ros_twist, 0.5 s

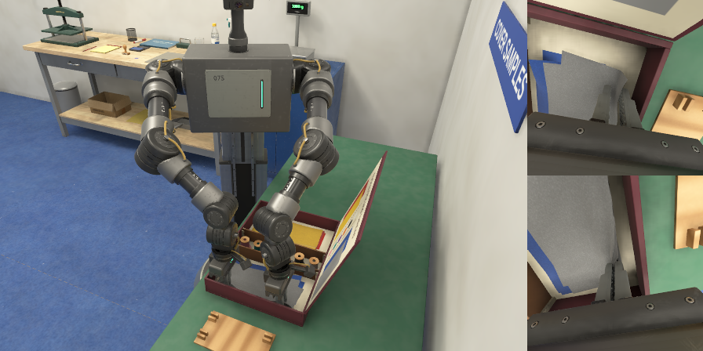R 537 -42 829, 0 1 -100, 91 -41 0, 2. L 615 127 834, 3 8 -100, 91 -42 -1, 14. Base. Camera 1319 52 1752, -83 2 -56, 2 100 0

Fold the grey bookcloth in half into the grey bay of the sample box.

right_twist: {linear: {x: 0.000, y: 0.000, z: 0.000}, angular: {x: 0.00, y: 0.00, z: 0.00}}
right_gripper: {position: 0.004}
left_twist: {linear: {x: -0.028, y: -0.007, z: 0.040}, angular: {x: -0.02, y: 0.00, z: 0.00}}
left_gripper: {position: 0.009}
cmd_vel: {linear: {x: 0.000, y: 0.000}, angular: {z: 0.000}}
